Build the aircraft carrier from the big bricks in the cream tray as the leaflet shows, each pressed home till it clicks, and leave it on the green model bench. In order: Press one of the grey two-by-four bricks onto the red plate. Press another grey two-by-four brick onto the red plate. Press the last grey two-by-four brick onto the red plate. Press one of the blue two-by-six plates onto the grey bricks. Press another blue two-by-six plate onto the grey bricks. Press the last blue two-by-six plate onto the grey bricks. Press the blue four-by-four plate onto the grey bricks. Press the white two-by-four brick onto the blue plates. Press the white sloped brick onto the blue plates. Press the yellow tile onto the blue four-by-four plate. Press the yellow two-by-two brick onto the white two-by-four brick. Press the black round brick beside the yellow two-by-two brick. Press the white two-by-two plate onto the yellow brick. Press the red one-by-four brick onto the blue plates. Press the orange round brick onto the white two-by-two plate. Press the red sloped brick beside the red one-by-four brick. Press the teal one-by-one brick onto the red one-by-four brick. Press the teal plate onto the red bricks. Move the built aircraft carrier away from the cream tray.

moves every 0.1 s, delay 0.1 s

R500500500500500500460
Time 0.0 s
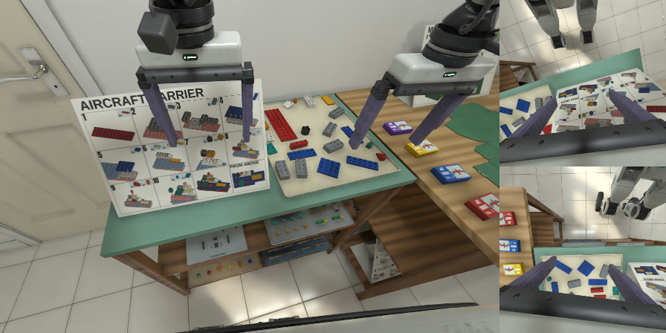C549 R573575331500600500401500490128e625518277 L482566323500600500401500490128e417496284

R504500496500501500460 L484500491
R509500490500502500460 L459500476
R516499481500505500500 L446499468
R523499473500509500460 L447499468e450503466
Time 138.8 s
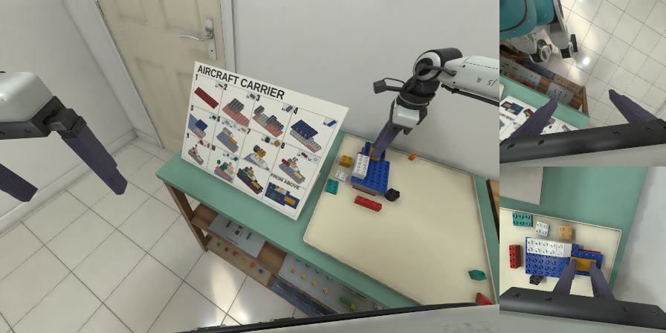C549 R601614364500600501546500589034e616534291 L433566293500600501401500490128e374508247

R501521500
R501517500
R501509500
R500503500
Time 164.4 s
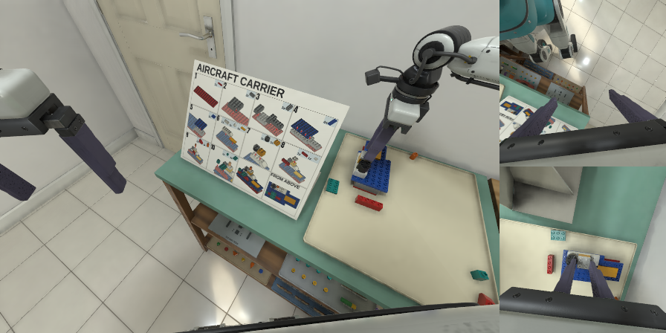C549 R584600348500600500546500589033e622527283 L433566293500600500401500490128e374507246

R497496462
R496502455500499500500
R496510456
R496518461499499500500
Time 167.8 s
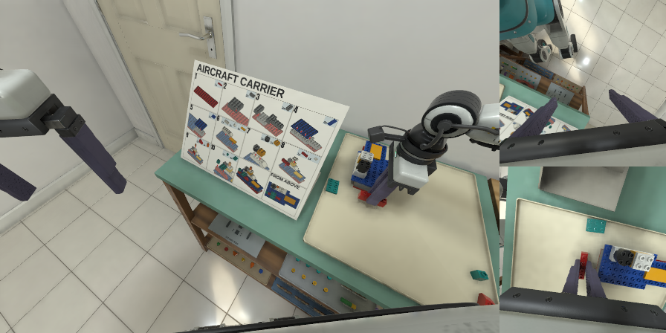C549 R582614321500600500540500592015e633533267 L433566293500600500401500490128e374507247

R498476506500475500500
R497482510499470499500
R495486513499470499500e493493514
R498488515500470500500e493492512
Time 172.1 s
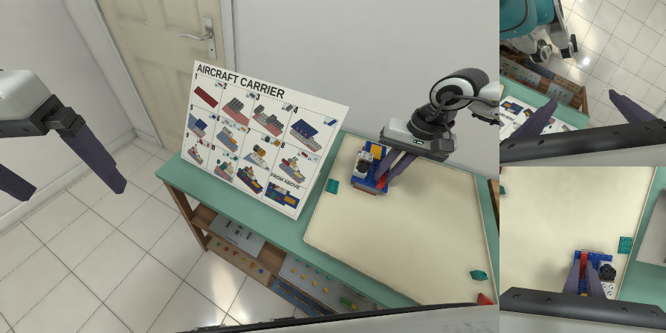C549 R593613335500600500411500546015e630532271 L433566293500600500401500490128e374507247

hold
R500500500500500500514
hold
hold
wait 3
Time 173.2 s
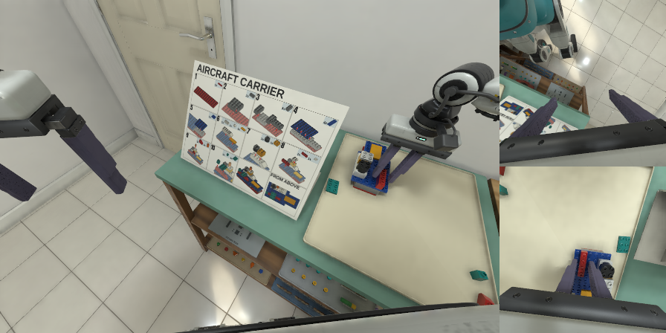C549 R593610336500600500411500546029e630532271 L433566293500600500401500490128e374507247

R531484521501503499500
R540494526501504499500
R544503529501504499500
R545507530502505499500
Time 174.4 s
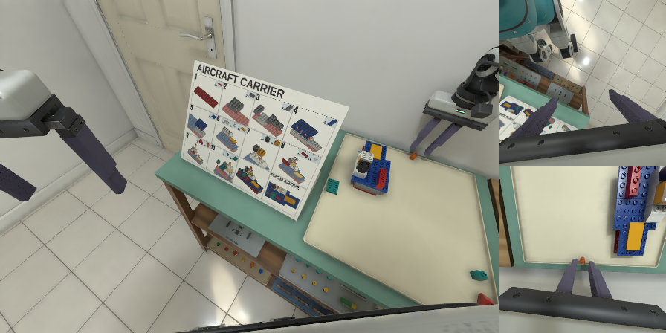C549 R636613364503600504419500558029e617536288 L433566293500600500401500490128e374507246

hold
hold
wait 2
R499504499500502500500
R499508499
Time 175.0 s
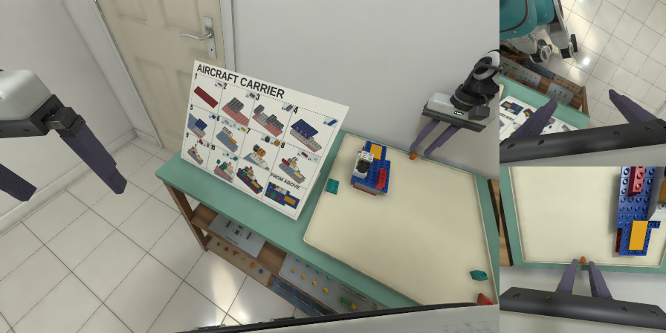C549 R636614365504600504419500558029e617537289 L433566293500600500401500490128e374507247

R500510499500501500500
R500510500
R500510500
R500509500
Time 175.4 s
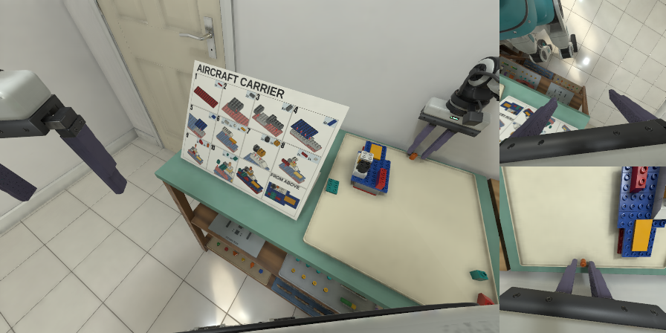C549 R636618364504600504420500560029e617538289 L433566293500600500401500490128e374507247

R500505500
hold
hold
hold
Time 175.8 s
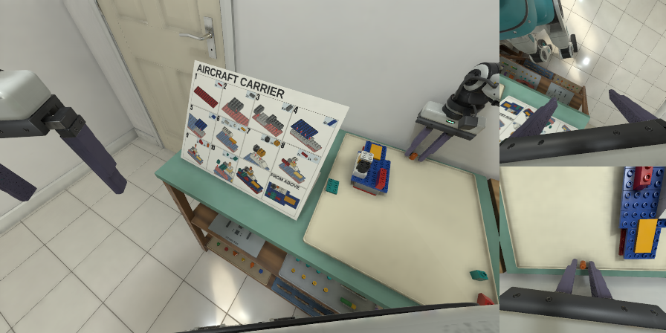C549 R636620364504600504420500560029e616539289 L433566293500600500401500490128e374507247

hold
R500500500500500500472
hold
hold
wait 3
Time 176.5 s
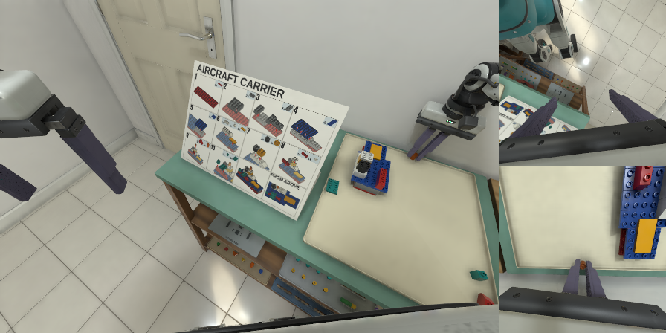C549 R636620364504600504420500560015e616539289 L433566293500600500401500490128e374507247

R499496500
R498488500
R491481497500505500500e507486494 Le500500500
R479477494500513501500
R471477491500521501500
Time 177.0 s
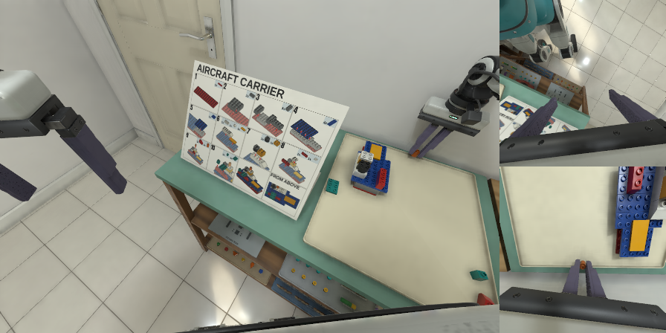C549 R634615364504600505422500562015e618536288 L433566293500600500401500490128e374507246

R466480490499527500500
R464483489499530500500
R463484489500531501500
R463485489500532501500
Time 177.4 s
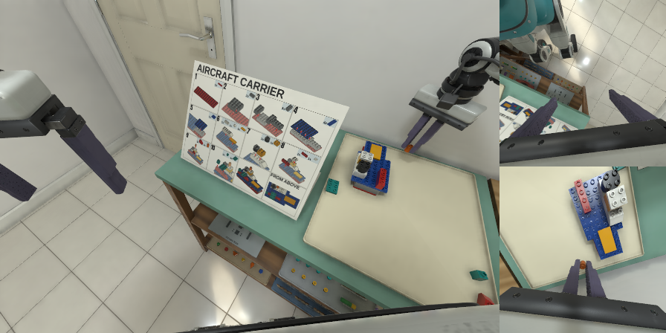C549 R620606359506600503451500587015e622531283 L433566293500600500401500490128e374507247

R462485489499532501500
R462485490499531501500
R462485490500531501500
R462487489500531501500e495489504
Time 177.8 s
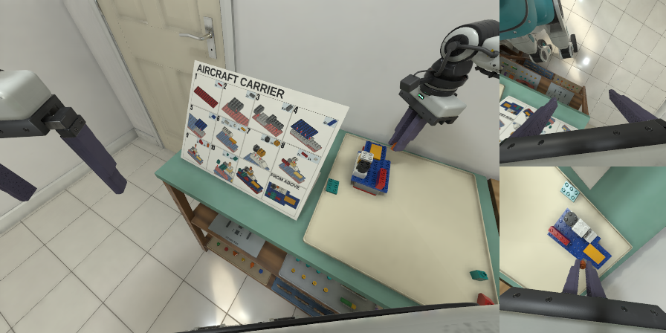C549 R603599355506600500497500600015e622528283 L433566293500600500401500490128e374507247

R462488489500531500500e494490505
R465493490500526500500e494495506
R471502491499516501500
R481508494499507501500
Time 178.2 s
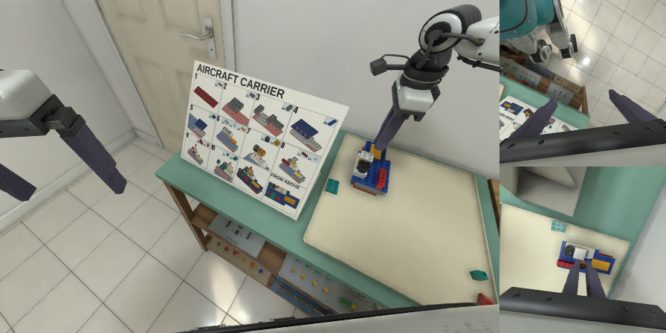C549 R587595350506600498540499592015e620524285 L433566293500600500401500490128e374507247

R491512498
R497510500
hold
R501501500
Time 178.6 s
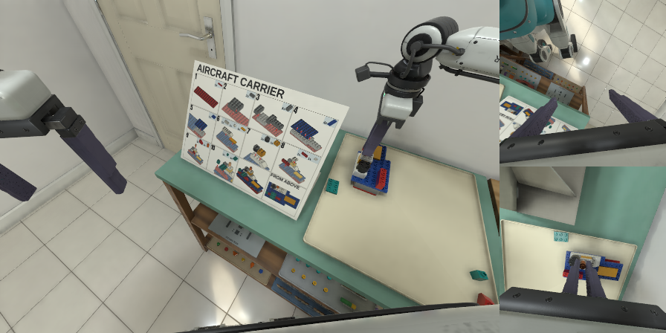C549 R581599348505600497545500589015e618525287 L433566293500600500401500490128e374507247

hold
hold
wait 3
R500501500500501500500
R500502501500502500500
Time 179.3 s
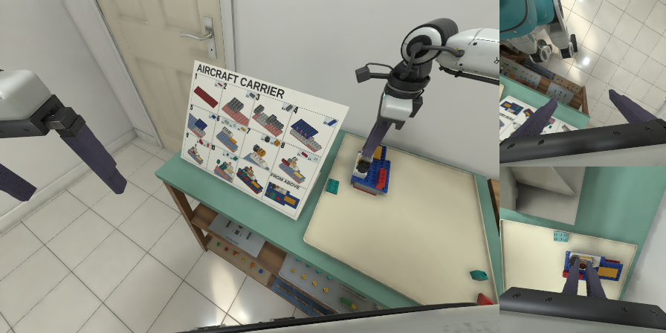C549 R582599348505600497545500589015e618525286 L433566293500600500401500490128e374507247

R500502501
R500502500
R500502500
R500503500
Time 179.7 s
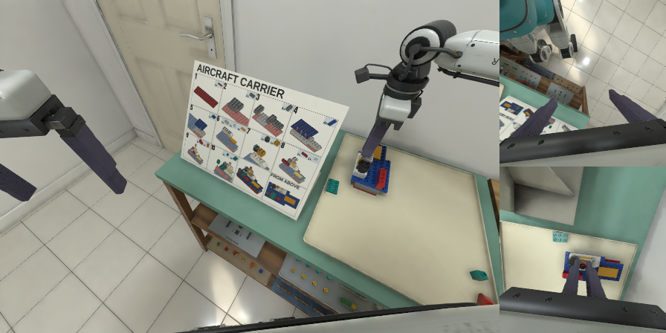C549 R582600348505600497547500588015e618526287 L433566293500600500401500490128e374507246

R500505500
R500507500
R500507500
R500507500
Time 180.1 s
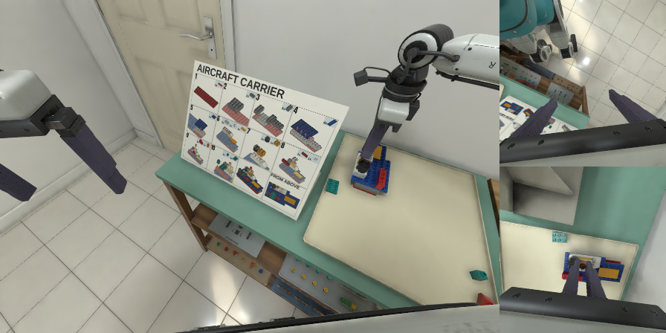C549 R582601348505600497547500588015e618526287 L433566293500600500401500490128e374507247

hold
hold
R501504499
R501501499
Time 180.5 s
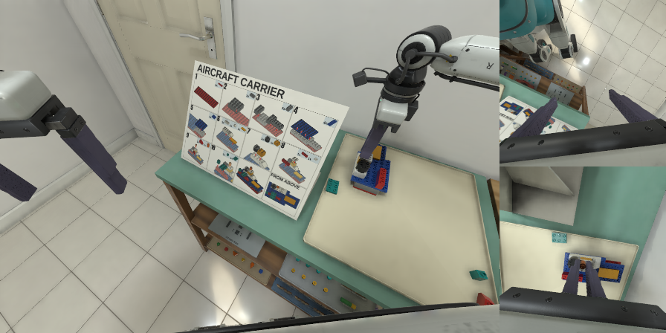C549 R582601349505600497547500588015e618526287 L433566293500600500401500490128e374507247

hold
hold
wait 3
R500501500500500500514
hold
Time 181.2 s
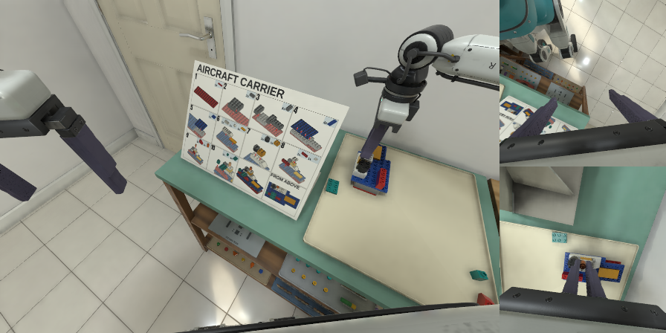C549 R582601348505600497547500588015e618526287 L433566293500600500401500490128e374507247

hold
hold
R500495500
R500486500
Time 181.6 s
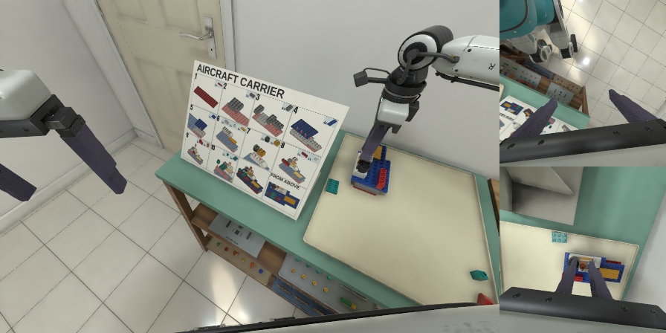C549 R582601348505600497547500588029e618527287 L433566293500600500401500490128e374507247

R504481492500502500500
R510481478500507500500
R516488465501515500500
R520498457501524500500
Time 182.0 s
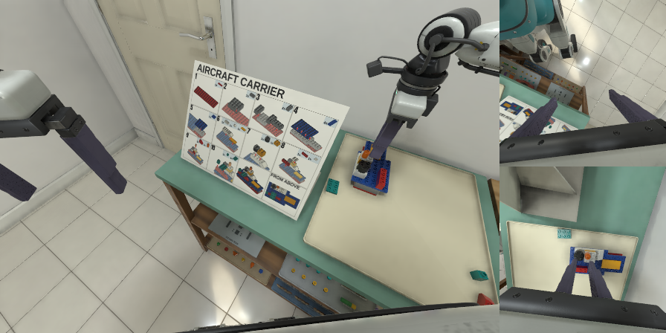C549 R584594344505600497551500586029e622525282 L433566293500600500401500490128e374507246

R521506454501529500500
R520510454501532500500
R520511454501532500500
R520511454500532501500
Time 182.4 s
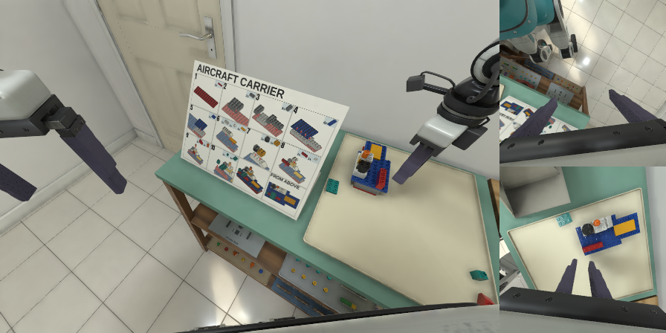C549 R594596322504600499585497553029e634529264 L433566293500600500401500490128e374507247

R520511454500532501500
R521511455501532500500
R521511455501532500500e502520445
R520511454500532501500e497522445
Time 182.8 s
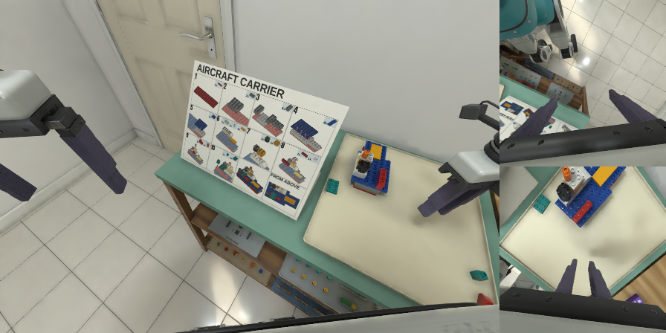C549 R603601302502600500600498506029e640536240 L433566293500600500401500490128e374507246

R519511454500532501500e492520443
R521511454500532500500e486518443
R521511455500531500500e481515443
R519511457500529501500e477512447
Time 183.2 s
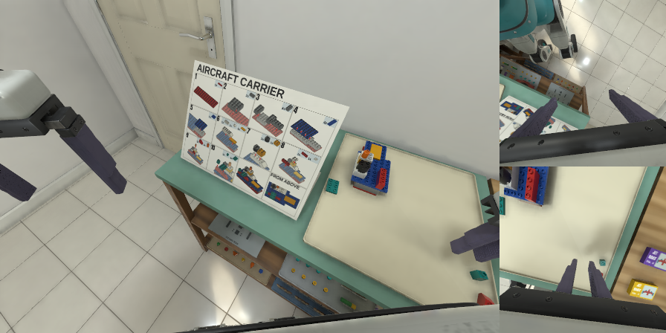C549 R612606282501600500591499458029e636546214 L433566293500600500401500490128e374507247

R517511461499524501500e477504454
R514511468499515500500e481492464
R510511478500508500500
R506511487
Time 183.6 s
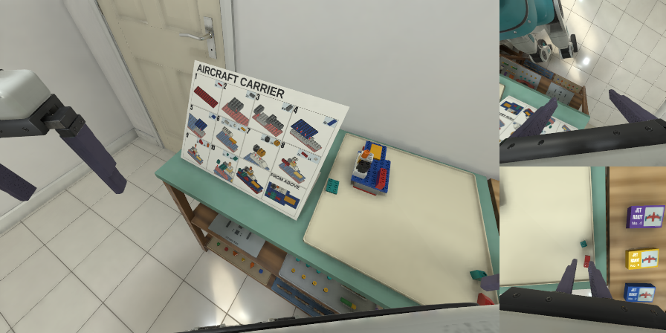C549 R620611266500600500573500432029e627547192 L433566293500600500401500490128e374507247

R503509494
hold
hold
hold
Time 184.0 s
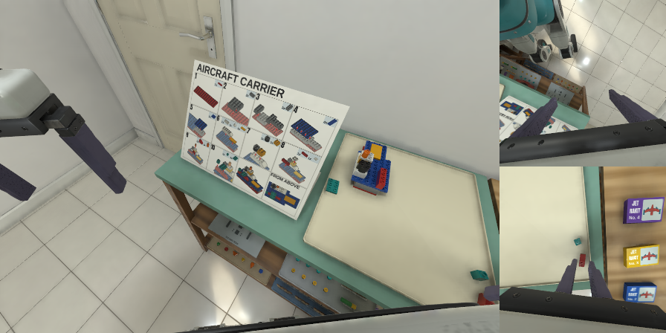C549 R621613263500600500572501431029e624546188 L433566293500600500401500490128e374507246

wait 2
R500504502
R501508503499499500500
R501510502
R500510501
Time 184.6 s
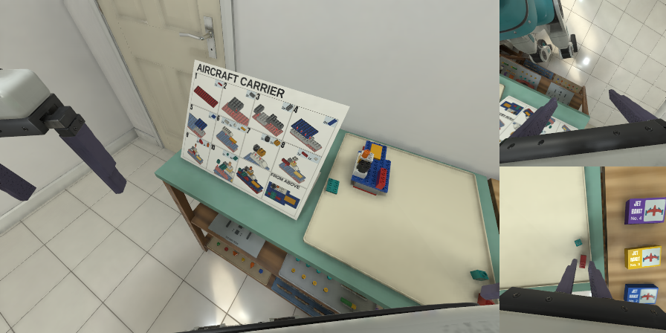C549 R621615264500600500573500431029e625546189 L433566293500600500401500490128e374507247

R500510500
R500509500
R500505500e498505497
Re498505498
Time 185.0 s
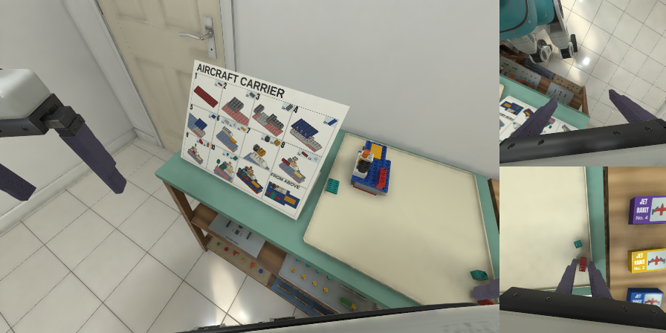C549 R621620264500600499573500432029e625546190 L433566293500600500401500490128e374507247

hold
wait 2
R500500500500500500472
hold
hold
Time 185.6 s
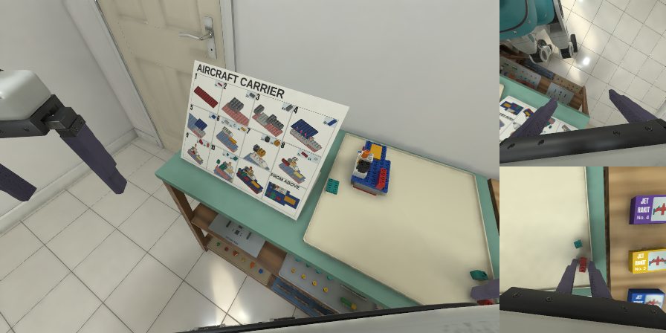C549 R621620264500600500573500432029e625547190 L433566293500600500401500490128e374507247

hold
hold
hold
R500495501
R500486501
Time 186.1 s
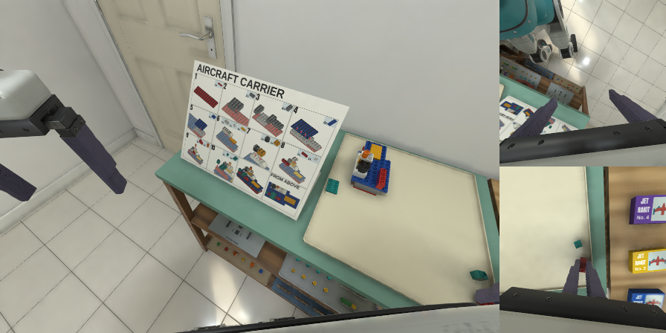C549 R621620264500600500573500432015e625547190 L433566293500600500401500490128e374507247

R498479510500499500500
R494476525
R491479539500497500500e525497543
R488485547500495500500e526495553
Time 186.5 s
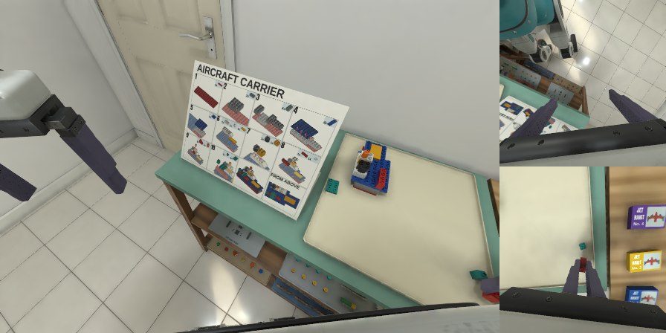C549 R619612270500600500574500432015e629546195 L433566293500600500401500490128e374507247

R487490551500495500500e523491559
R487492552500495500500e517489561
R487493553501494500500
R486493553501494500500
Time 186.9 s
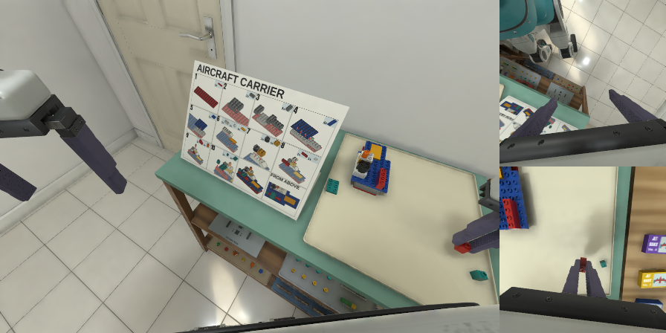C549 R614607291500600499578499438015e638543221 L433566293500600500401500490128e374507247

R486494553501495500500
R487494553501495500500
R487493552501494500500
R487493552501494500500
